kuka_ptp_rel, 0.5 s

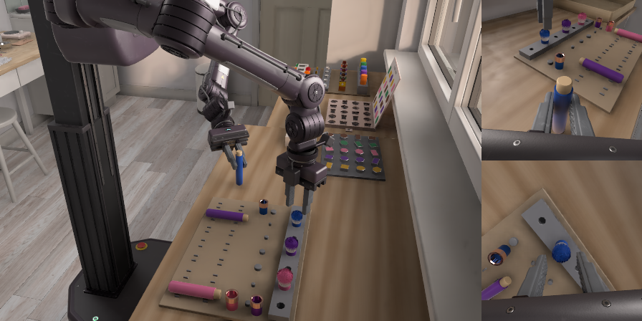R joints 88 23 -125 65 -57 12 78, 568 -203 82, 0 0 -100, 86 -52 0, 38. L joints 51 39 -123 103 34 -13 -129, 384 -30 73, 51 -75 -42, -83 -56 0, 19. Torso joints 796. Base. Camera 626 -1067 692, -19 85 -50, 98 22 0

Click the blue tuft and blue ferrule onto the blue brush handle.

R: PTP_REL {A1 -0.74, A2 -0.42, A3 -0.06, A4 -0.94, A5 0.39, A6 0.00, A7 -0.26}
L: PTP_REL {A1 -0.17, A2 -0.19, A3 0.18, A4 -0.54, A5 -0.35, A6 0.29, A7 0.32}
L: GRIP(0.0)
